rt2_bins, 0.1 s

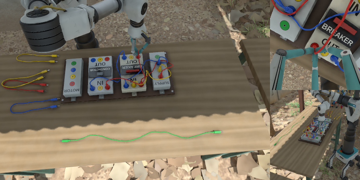R 460 -106 84, 1 0 -100, -85 -52 -1, 1, tips 0 -9 198, 7 3 198, -3 2 196. Base. Camera 724 -657 876, -20 39 -90, 90 43 -2

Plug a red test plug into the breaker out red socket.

0 128 129 136 128 128 128 255 128 122 130 134 132 130 122 132 131 128 128 128
